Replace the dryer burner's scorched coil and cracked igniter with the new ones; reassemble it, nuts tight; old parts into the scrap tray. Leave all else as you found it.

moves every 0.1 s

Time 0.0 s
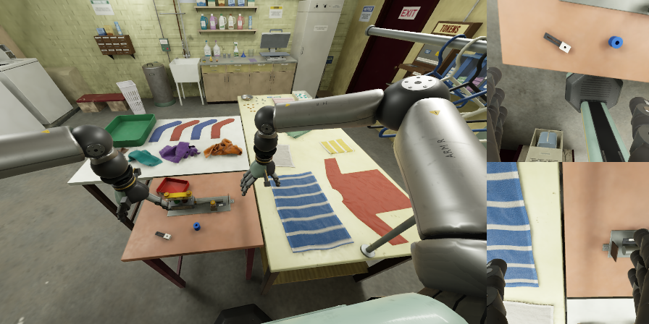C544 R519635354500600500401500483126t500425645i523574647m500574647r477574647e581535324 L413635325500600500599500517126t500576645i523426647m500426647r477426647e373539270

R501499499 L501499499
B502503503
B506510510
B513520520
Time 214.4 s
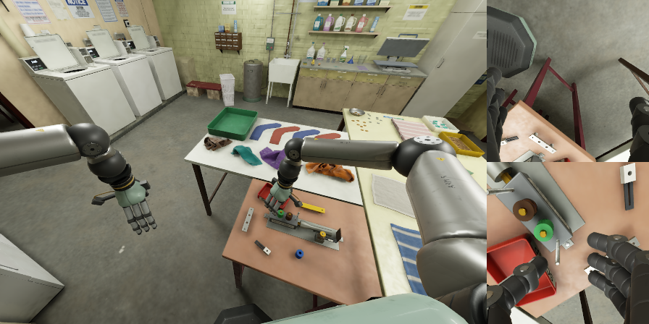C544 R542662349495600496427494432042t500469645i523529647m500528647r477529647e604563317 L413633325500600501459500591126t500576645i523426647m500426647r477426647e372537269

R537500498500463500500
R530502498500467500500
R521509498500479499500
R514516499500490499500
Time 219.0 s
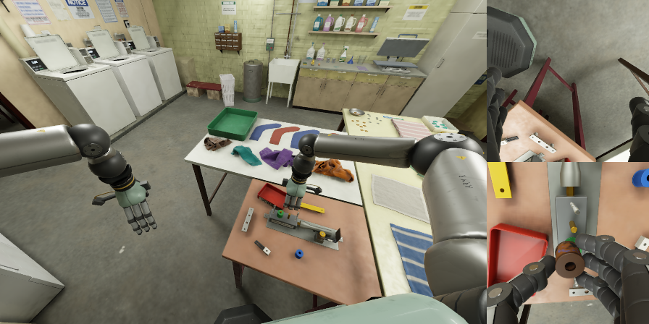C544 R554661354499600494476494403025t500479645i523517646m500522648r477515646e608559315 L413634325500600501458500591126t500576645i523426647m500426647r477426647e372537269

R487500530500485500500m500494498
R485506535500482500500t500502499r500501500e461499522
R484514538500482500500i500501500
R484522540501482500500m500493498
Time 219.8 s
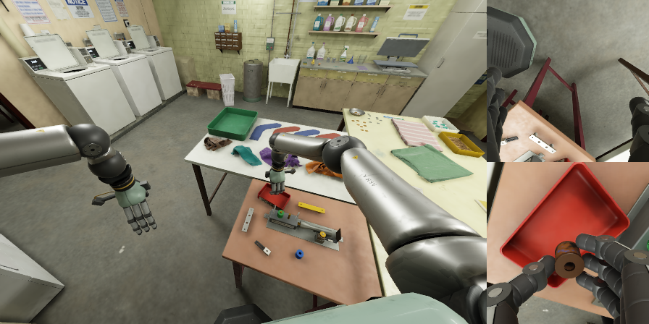C544 R542679385501600493525492403025t500479645i523517646m500521647r477515646e567570327 L414634325500600501459500591126t500576645i523426647m500426647r477426647e372537268

R494514516502492500500t500505499m500494499e456521497
R497505506t500504499e477513497
R501500499t500503499i500501500r500501500
R503499497501500500500t500502499m500494498
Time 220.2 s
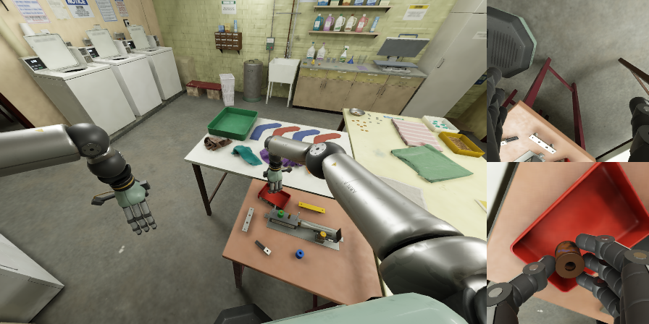C544 R540681389502600494530494405025t500479645i523517646m500522648r477515646e556575327 L414633325500600501459500591126t500576645i523426647m500426647r477426647e373537268

hold
Ri500501500m500495498r500501500
R501504498t500504499m500494498r500499500
R501512498500501500500t500506499i500499500m500493498
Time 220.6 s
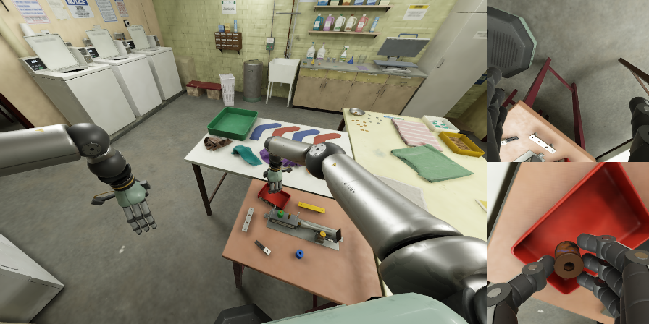C544 R541683389502600494529494405025t500478645i523518646m500521647r477515646e556575327 L414633325500600501458500591126t500576645i523426647m500426647r477426647e372537268

R500519498t500507498
R501521498m500492498
R501518497t500505499m500493499
R501512497t500504499m500494498
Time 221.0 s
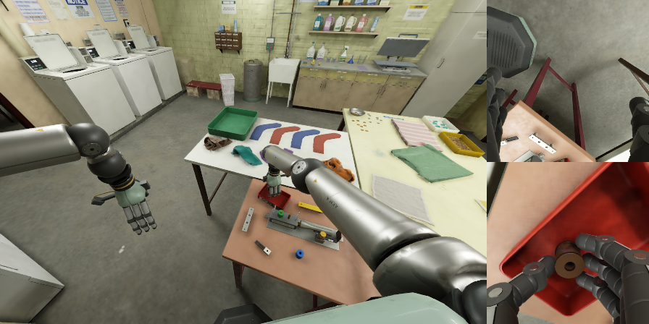C544 R540692389502600494529494404025t500479645i523517646m500522648r477515646e548586323 L414633325500600501459500591126t500576645i523426647m500426647r477426647e373537268

R501507497t500503499i500501500m500494498r500501500
Rt500502499
hold
Ri500501500m500495499r500501500
Rt500504499i500499500m500493498r500499500
